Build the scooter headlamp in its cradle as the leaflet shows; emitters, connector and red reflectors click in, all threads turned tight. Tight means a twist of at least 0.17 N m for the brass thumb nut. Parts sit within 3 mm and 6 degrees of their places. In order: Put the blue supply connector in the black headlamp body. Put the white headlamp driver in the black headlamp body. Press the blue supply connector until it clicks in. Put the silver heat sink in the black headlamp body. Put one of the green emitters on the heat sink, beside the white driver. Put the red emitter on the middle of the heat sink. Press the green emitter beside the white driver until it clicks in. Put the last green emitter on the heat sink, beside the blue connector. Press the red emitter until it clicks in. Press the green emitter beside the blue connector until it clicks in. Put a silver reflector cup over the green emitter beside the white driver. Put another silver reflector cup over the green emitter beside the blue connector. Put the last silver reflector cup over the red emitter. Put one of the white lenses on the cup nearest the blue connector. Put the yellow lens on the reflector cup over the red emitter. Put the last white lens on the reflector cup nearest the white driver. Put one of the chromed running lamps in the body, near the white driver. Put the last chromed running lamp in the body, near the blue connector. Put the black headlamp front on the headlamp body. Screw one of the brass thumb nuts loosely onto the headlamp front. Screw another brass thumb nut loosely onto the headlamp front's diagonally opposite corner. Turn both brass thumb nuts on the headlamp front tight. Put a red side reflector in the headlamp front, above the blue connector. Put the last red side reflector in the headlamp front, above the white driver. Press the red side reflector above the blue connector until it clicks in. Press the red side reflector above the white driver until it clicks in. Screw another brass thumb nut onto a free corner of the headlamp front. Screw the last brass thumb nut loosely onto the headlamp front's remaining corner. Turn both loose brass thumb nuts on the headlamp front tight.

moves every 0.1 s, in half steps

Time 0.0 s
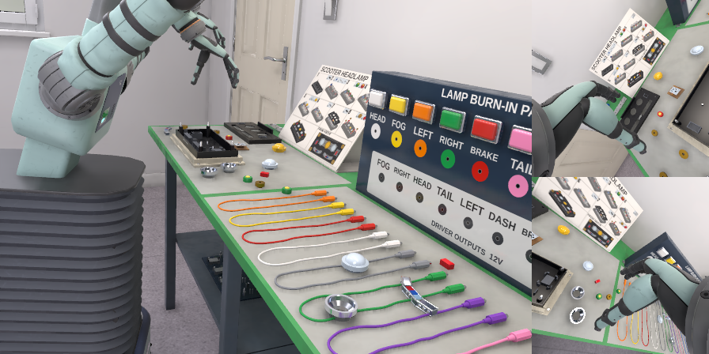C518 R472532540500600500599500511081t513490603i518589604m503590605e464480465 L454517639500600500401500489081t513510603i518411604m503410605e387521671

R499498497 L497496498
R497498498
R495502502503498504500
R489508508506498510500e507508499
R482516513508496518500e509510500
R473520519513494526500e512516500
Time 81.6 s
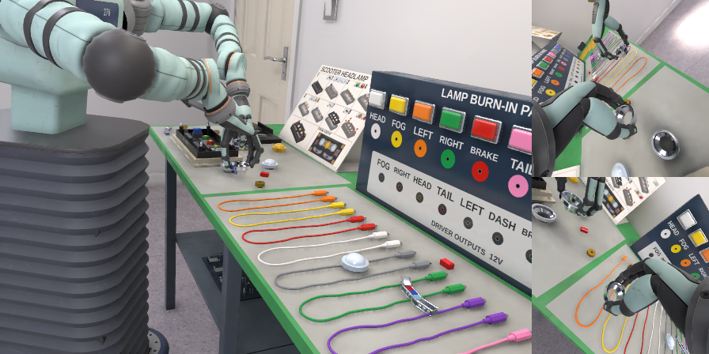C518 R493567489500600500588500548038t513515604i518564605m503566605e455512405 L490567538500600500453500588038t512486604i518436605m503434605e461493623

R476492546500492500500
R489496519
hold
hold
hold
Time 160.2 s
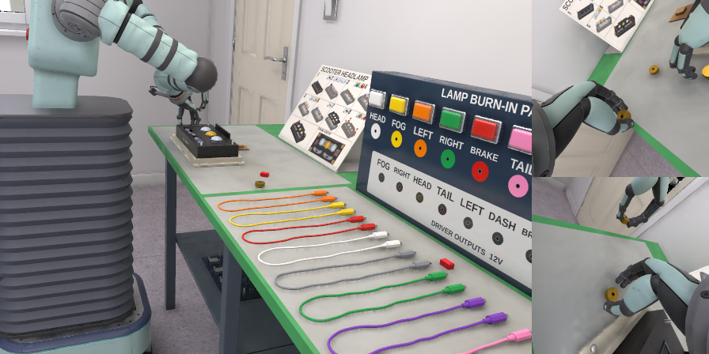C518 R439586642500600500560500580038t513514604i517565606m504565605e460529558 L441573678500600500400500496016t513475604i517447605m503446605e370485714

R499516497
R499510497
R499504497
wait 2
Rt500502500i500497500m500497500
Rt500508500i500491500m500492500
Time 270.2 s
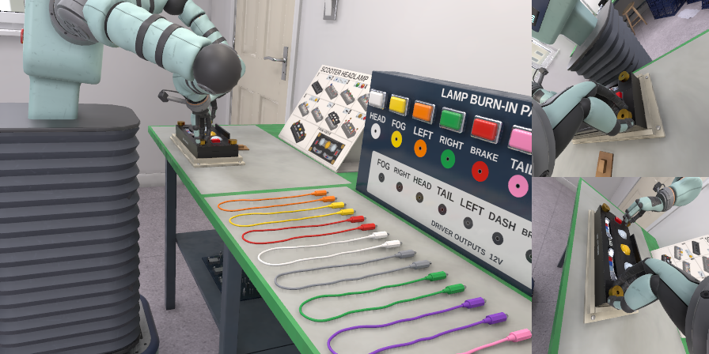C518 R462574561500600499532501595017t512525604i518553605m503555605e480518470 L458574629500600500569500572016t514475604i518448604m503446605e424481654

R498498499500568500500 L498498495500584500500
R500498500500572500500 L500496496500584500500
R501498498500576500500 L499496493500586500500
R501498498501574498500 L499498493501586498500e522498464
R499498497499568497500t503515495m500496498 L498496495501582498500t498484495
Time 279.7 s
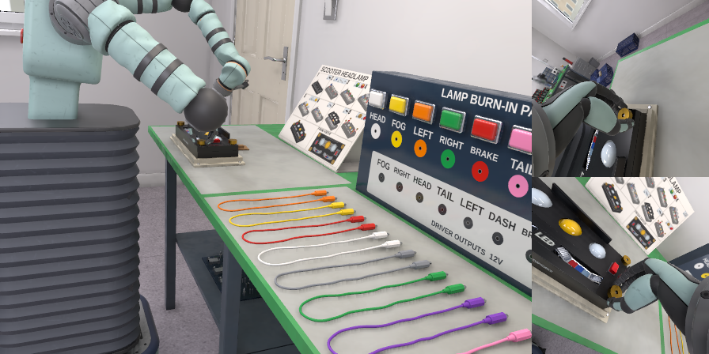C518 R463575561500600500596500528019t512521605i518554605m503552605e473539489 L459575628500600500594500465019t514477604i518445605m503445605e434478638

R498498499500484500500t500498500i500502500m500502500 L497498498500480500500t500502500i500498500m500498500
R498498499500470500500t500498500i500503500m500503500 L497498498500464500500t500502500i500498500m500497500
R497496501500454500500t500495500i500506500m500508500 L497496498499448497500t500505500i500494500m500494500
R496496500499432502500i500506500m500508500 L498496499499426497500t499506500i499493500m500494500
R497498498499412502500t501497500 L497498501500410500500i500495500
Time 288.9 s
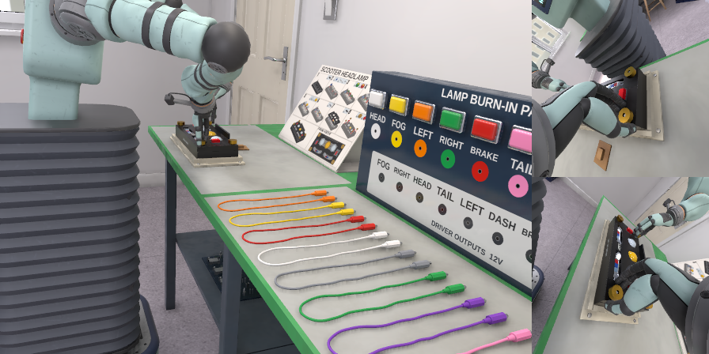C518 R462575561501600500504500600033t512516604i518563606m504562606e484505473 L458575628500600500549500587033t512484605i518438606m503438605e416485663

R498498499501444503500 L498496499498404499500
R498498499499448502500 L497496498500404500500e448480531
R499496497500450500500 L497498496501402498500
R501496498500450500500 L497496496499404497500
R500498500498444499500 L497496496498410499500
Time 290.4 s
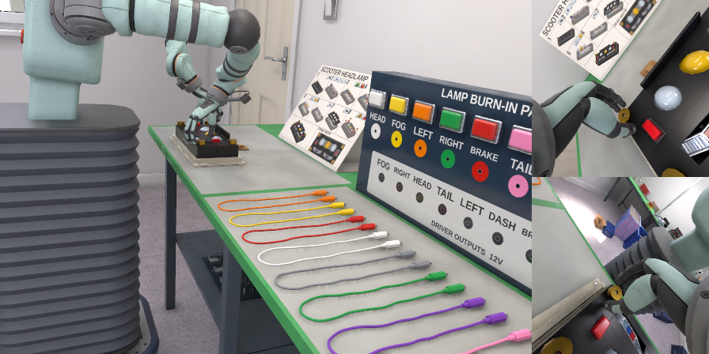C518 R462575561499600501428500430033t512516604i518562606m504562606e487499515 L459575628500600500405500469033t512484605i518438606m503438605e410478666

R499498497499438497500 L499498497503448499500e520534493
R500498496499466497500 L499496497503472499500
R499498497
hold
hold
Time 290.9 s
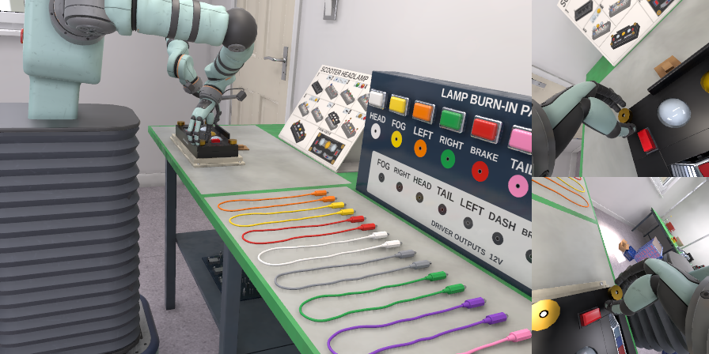C518 R462575561500600500452500412033t512516604i518562606m504562606e485499520 L459575628500600501415500447033t512484605i518438606m503438605e412482665

Rt500503500i500496500m500496500 Lt500496500i500504500m500503500
Rt500508500i500494500m500494500 Lt500494500i500506500m500509500
Rt500510500i500493500 Lt500494500i500506500m500505500
Rt500504500i500493500m500494500 Lt500494500i500506500m500506500
Rt500499500i500497500 Lt500495500i500506500m500504500
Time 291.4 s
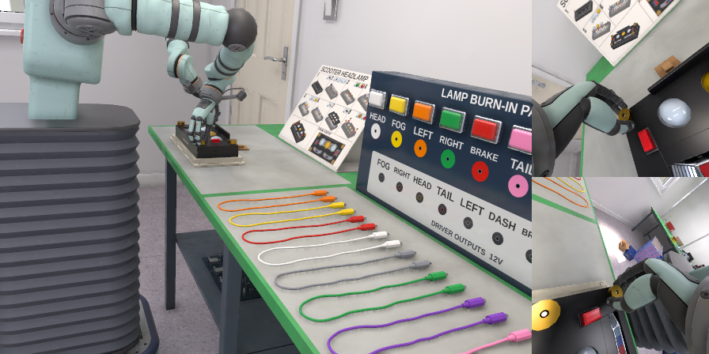C518 R463575561500600500452500412020t512522605i518555606m504555606e485499520 L459575628500600501415500447021t512478605i518444606m503445606e412482665

Rt501504499i500496499m500498499 Lt500499500i500502500m500501500
Rt501512497i500493497m500498498 Lt501493498i500505498m500502499
Rt502518495i499489496m500496498 Lt501486496i499509497m501504498
R499498497500504500500 L498498499500502500500t502482494i499511496m501505498
R499496497500530500500t502518494i499488496m500495498 L498496499500520500500
R497496496500558500500 L498496499500542500500t502482494i499512496m500506498
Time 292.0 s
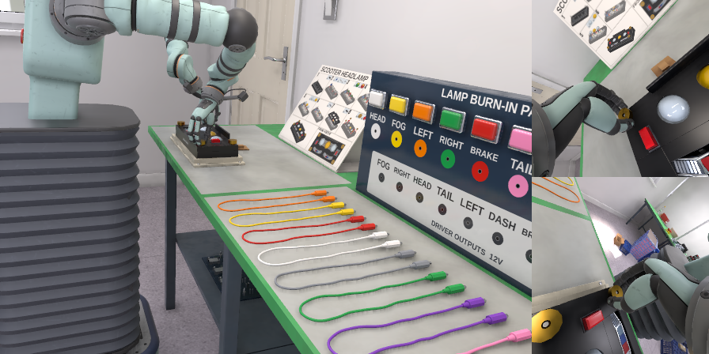C518 R463575561500600500444500417017t512524604i517554605m504554605e486499519 L459575628500600501412500452017t513476604i518446605m504446605e411482666

R497498496500586500500 L499496497500560500500
R497498496500604500500 L499496497500572500500t500483494
R497496496502612501500e513502416 L499496497500576500500e472478514
R497496498502614501500 L497496498500574500500
R498498499500616500500 L497496498500570500500
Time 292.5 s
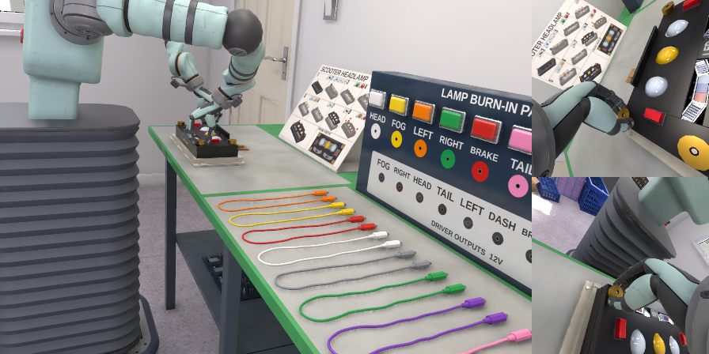C518 R462575561500600499400500508017t511524604i517554605m504554604e489500499 L459575628500600501402500520016t514475604i517446605m503447605e402478671

R498498499500612500500e499488415 L498496499500566500500
R498496499503600499500 L498496499500562500500t498483495m501507498
R498496499503586499500 L498496499500560500500
R500498500502572501500t504517495m500496499e498468471 L498496499500560500500
R500498500502560501500 L498496499500560500500t499485495i500510497m500506497
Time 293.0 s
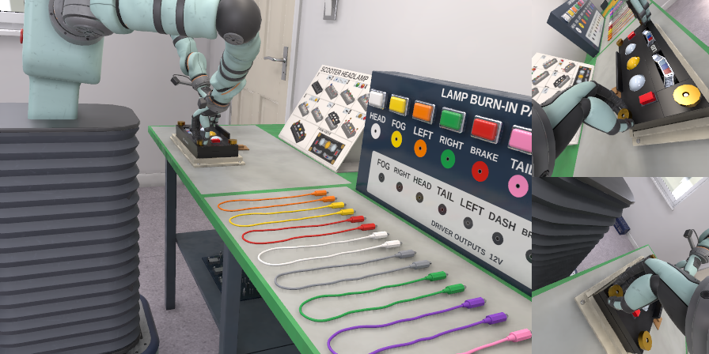C518 R462575561500600500434501576017t511524604i517554605m504554604e488494484 L458575628501600501426500567016t513476604i517447605m503446606e404473668

R498496499500550500500 L498496499500562500500t499488497i500508498m500505498
R498496499500542500500 L498496499499564502500t499486496
R496498500500538500500 L498496499499570502500t499484495i499510497m501506497e532516484
R496498500500538500500 L498496499500576500500t499483494i499511496m501507497e526528490
R497496498500538500500 L499496497500580500500e530534487
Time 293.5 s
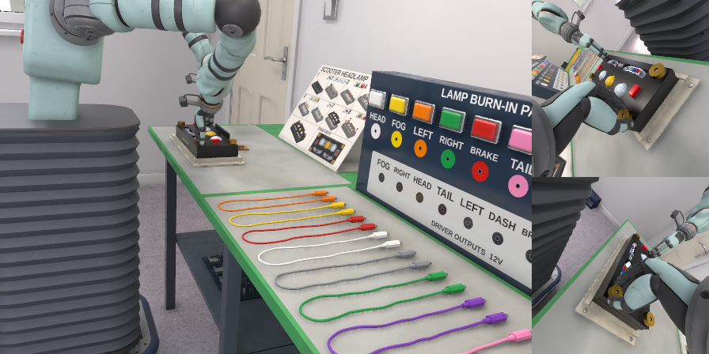C518 R462575561500600499470501595017t512524604i517554605m503553605e487490481 L458575628501600500482500598016t513476605i518447605m503446605e411475664

R498496499500538500500 L499498497500582500500
R498498499500542500500 L498498499500584500500
R498498499501548498500 L498496499502584501500
R500498500501556498500 L499496497502584501500e544524463
R500498500502560501500 L499498497500584500500
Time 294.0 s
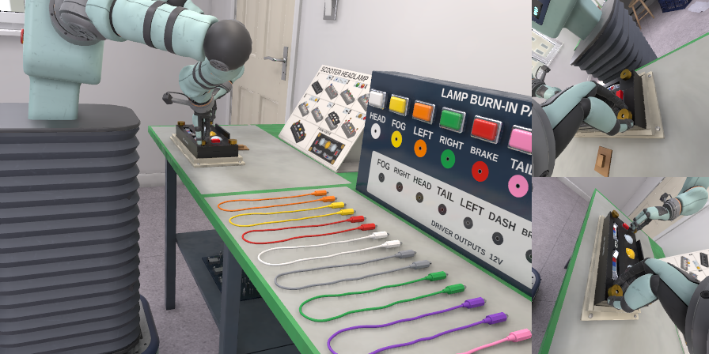C518 R462575561500600499519501598017t512524604i517554605m503553605e484505473 L458575629501600500564500577016t512476604i517448605m503446605e422481656

R497496501502566501500 L499498497500584500500
R497496501500572500500 L499496497500584500500
R498498499501576498500 L499496497500584500500e533506457
R500498500499580497500 L497498496500584500500
R499498502498582499500 L497498496501584498500
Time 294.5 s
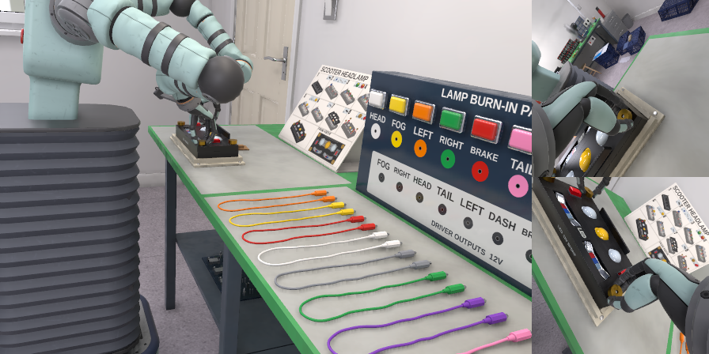C518 R462575561499600500578501563017t512524604i518554605m503553605e481522480 L459575629500600499600500508016t512476604i517448605m503447605e431482645

R499496502500576500500e484558562 L498496495501582498500
R500496500499560497500 L498496495500568500500
R500496500499540497500 L497498496500548500500e509498484
R498496499498520499500 L497496496500526500500
hold
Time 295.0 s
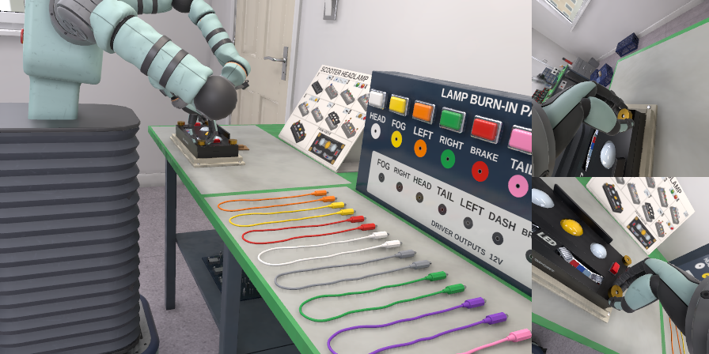C518 R462575561500600500596500527017t510524604i518553605m503553605e478533491 L459575629500600499593500463016t513476604i517447605m503447605e434479638

hold
Rt505513496i499491497m500497499 Lt499487496i500507498m500505498
Rt502505499i500497499m500499500 L497496496500498500500t499495499i500503499m500502499
R501498498500494500500t500499500i500501500m500501500 L498496495500494500500t500501500i500499500m500499500
R499496497500484500500t500499500i500502500 L497496496500488500500t500501500m500499500
R498496499500470500500t500499500i500502500m500503500 L497498496500478500500t499502500i500499500m500498500
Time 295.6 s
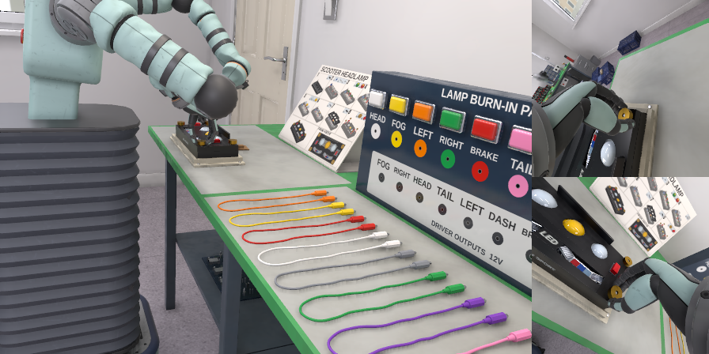C518 R462575561500600500595500533020t510522605i518555605m503554605e478532489 L459575628500600499595500468020t514478605i518445605m503445605e434479639

R498498499500454500500t500498500i500503500m500503500 L499498497500466500500t499502500i500498500m500498500
R499498497500430500500t501495500i500505500m500506500e520440444 L498496499500452500500t499506500i500495500m500494500
R497498496500410500500t502494500i500506500m500506500 L498498499500442500500i499493500m500494500
R497496498502406501500t502496500 L498498499500440500500i500494500
R496496500501408503500 L496498500500438500500i500497500
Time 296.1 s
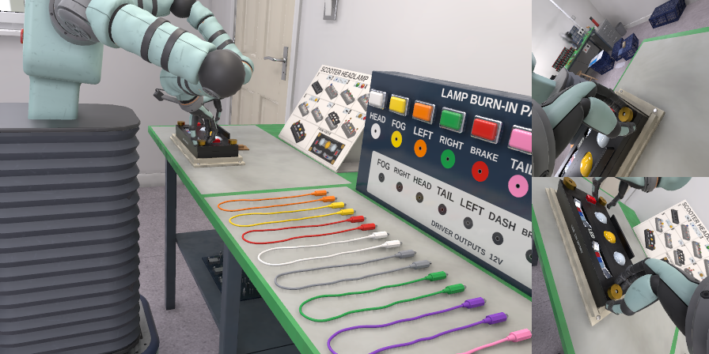C518 R462575561501600499561500579031t511517605i518560605m503560605e482517475 L459575628500600499600500507031t513483605i517439605m503439605e431483645

R497496501499414502500t501500500e513424480 L497496501499438497500
R498496499500422500500 L497496501499438497500
R498496499501432503500 L497498501500438500500m500499500
R498496499501442503500 L497498501500442500500
R500496500502456501500 L498498499500452500500
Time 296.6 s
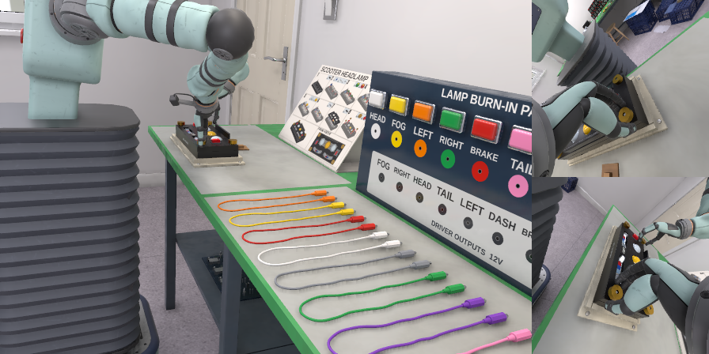C518 R462575561500600500487500599033t512516605i518562605m503562605e485499475 L459575628501600500576500566033t513484605i518437605m503438605e424485655

R500498500500472500500e511454534 L497496498498466499500
R498498499499486502500 L497496498498482499500
L498498499500494500500
hold
hold
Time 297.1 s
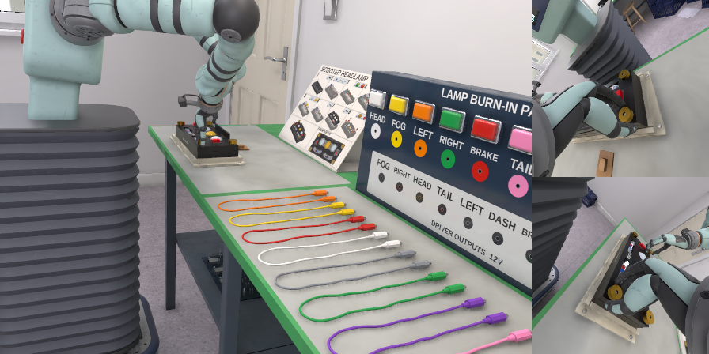C518 R462575561500600500473500596033t512516605i518562605m503562605e487492479 L459575628501600500564500577034t513484605i518437605m503438605e421486658

Rt501504500i500498500m500498500 Lt500497500i500503500m500503500
Rt501506500i500492500m500492500 Lt500491500i500509500m500508500
Ri500495500m500493500 Lt500496500i500503500m500501500
Rt500505500i500495500 Lt501484496i500510497m500505498
Rt500504500i500495500m500496500 Lt500497500i500504500m500504500
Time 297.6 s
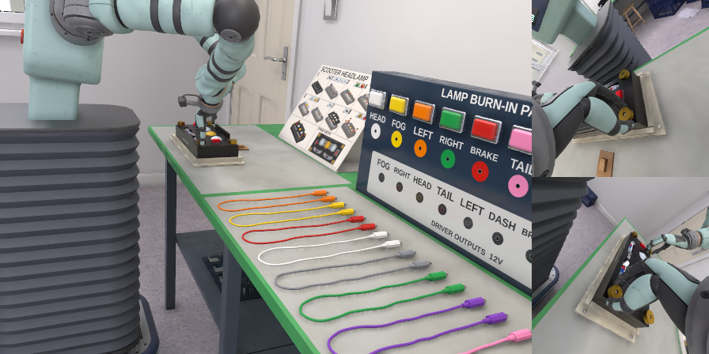C518 R462575561500600500474500596022t513521605i518556605m503555605e487492479 L459575628501600500564500577023t513478605i518443605m503442605e421486658

Rt500501500i500499500m501500500 Lt500502500i500502500
Rt501514496i499492497m500496498 L497496498i500498501m500503501
Rt503527489i499483493m500492496 Lt501492498i500505498m500501499
Rt504535483i499477490m500488495 Lt502477492i499514495m500505497
Lt504465484i499523490m500510495
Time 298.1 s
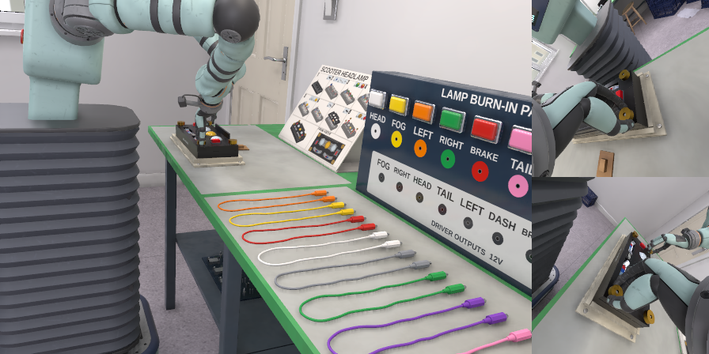C518 R462575561499600500474500596016t514525604i517554605m503553604e487493479 L459575628501600500564500577017t513476604i518445605m503447604e421486658

R500496500501502498500i499477490m501488495 L498496499500504500500t504465483i499523490
R500496500499516497500 L497496498500520500500i499523490
R497496501498532499500t501532484 L495496497500536500500
R498496499500540500500t500529486i497482492m501489495 L497496498500544500500i500524490
R500496500501546498500t500523491i496489496m501491497 L497496498500546500500t504468484i500523490m501507497
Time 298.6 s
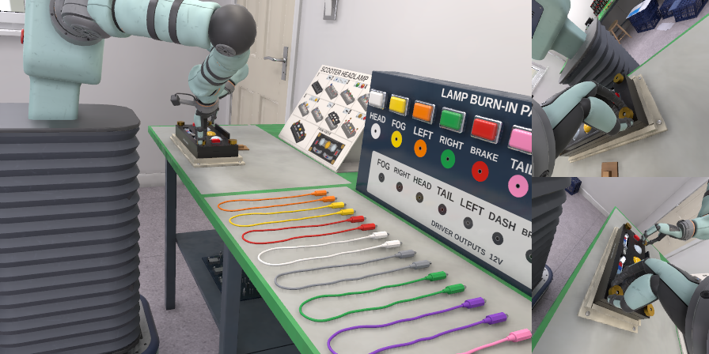C518 R462575561500600499493501600014t513526604i521551604m504554605e485500475 L459575628501600499579500561015t514474604i517445605m503449604e424486654

R500498500501550498500t501518493i496491497m500492497 L497496498500548500500t503470485i500522491m501506497
R502498501501548498500m500491497 L497496498500544500500t501471487m501505498
R502496501501530498500t504519493m500490496 L497496501500526500500t499472487i504521492
R503496499501512498500t505520493 L497496501502510501500t497472487
Rt506522492i498488496m500489496 Lt496473488
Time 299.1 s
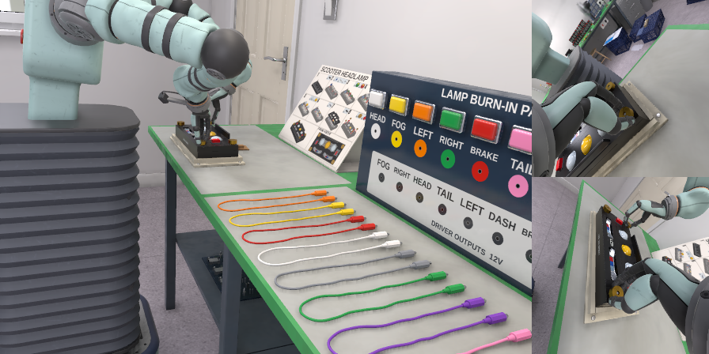C518 R462575561500600500525500597016t510525604i519551605m504555605e483510473 L459575628500600499594500535014t517474604i514445605m503450604e428485649

Rt506524491i498487495
R503498499498504499500t507525490i498486494m500488495 L495496502500504500500t496474489i502520493m501503499
R503498499498522499500i498487494 L495498502500522500500t496475489
R504496500500542500500t507524491 L495498502500542500500t496475490i502519493
R503496499500552500500 L495496502500552500500t496476490i501518493
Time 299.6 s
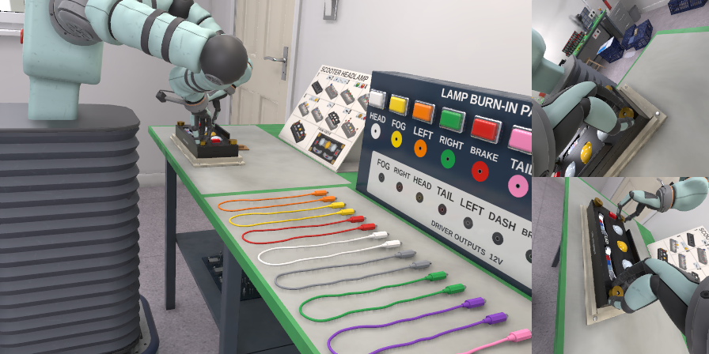C518 R462575561500600500536500593015t511525604i519551605m504555605e483513474 L459575628500600499597500524015t515475604i517445605m503449604e430484647

R503498499499550497500t507525490 L496496503501550498500t495477491i500516494m501502499
R503498499499532497500 L496498500500532500500t495479491i498513495
Lt494479492i498512496m501504498
Lt495477491i498513496m501506498
Rt510525490i497489495 Lt497471487i499516493m500508496
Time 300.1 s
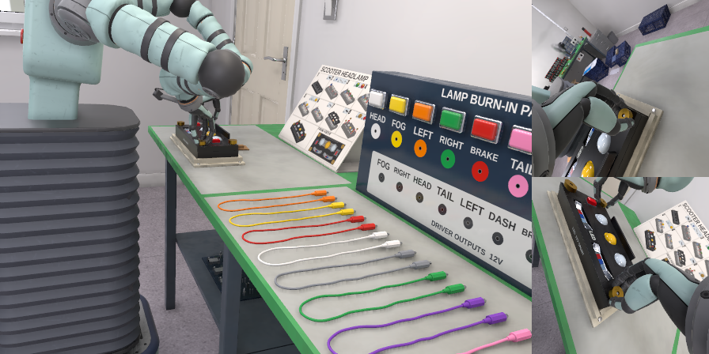C518 R462575562500600500561500580015t509524604i520550604m504554605e482519477 L458575629500600499600500496016t514475604i518448605m504447605e432482644

R499498497500500500500 L499496497t497470486i499517493m500509496
hold
Rt512525490i498488496 Li498515494
hold
Rt510522492i499490497m500490496 Lt498475489i497512495m501509496
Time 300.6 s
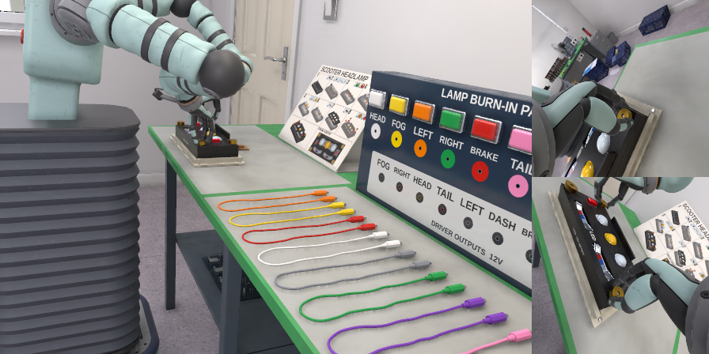C518 R462575562500600500560500580016t511524604i518551604m504554605e482519477 L459575629500600499600500496014t513474604i520449604m503446605e432483644

Rt503509498i499496499m500496499 Lt499489497i499505499m501504499
Rt499500500i500500499m500501500 Lt500501500i501500500m500499500
Rt499499500i500501500 Lt500501500i501499500
Rt499499500i500502500m500502500 Lt499501500i501499500m500498500
R499498497t500498500i499502500m500502500 Lt499501500i500498500m500498500
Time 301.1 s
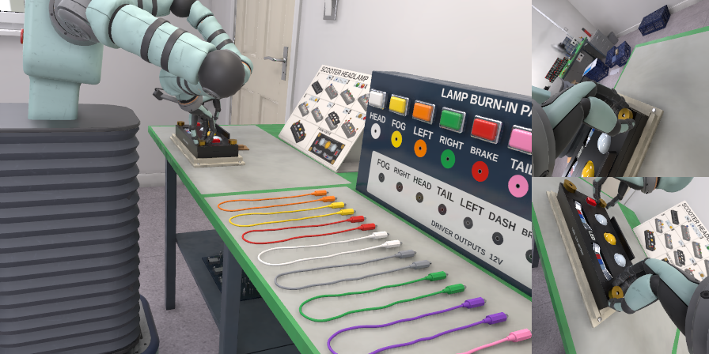C518 R462575562500600500561500579021t509522604i519554605m503556605e482519477 L459575628500600499600500496019t514477604i521446605m503445605e432482644

Rt500496500i499504500m500504500 Lt499504500i500496500m500495500
Rt502493500i499508500m500505500 Lt498507500i499492500m500494500
Rt503495500i499509500 Li497492500
Ri500505500m500503500 Lt499504500i497495500
Rt502500500 L497498501t500501500
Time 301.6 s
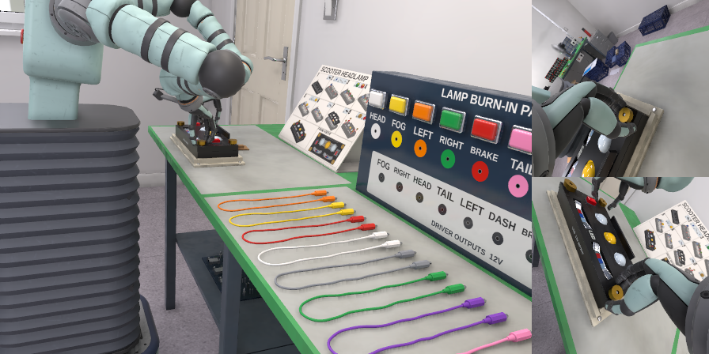C518 R462575561500600500561500580033t512516604i518563605m503562606e482519477 L459575628500600499600500496033t513484604i519438605m503439605e432482643

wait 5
R496496503 L497496501
hold
L497498501
R498498499
hold
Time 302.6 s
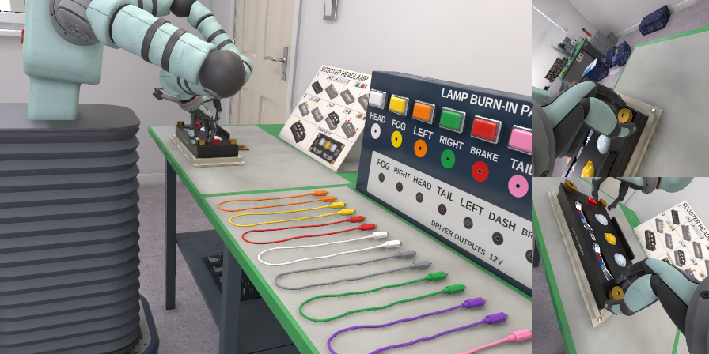C518 R462575562500600500561500580033t512517604i518563605m503562605e482519477 L458575629500600499600500496033t513484604i518438605m503438605e432482644

hold
R498496499500502500500
R498488499 L497488498
R500470500 L497470498
R504456497 L495456502501498498500
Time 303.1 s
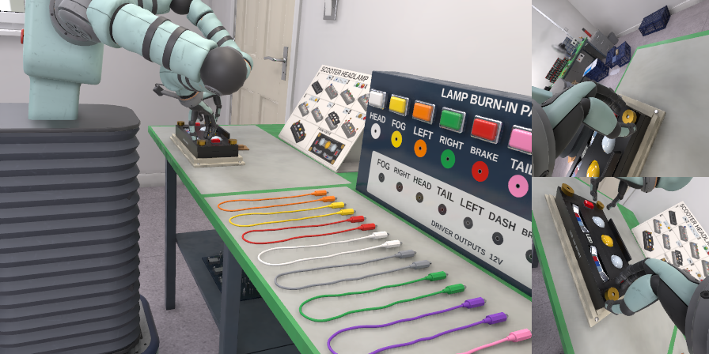C518 R462571562500600500561500579033t512517604i518563605m503562605e482518478 L458571628500600499600500496033t513484604i518438605m503438605e431480644

R507460492 L491456504500488500500
R515468481498498499500 L484462512500470500500
R532472459498496499500 L476472523500450500500
R549476440500496500500 L468480528500434500500
R560480430500496500500 L465482531502426501500
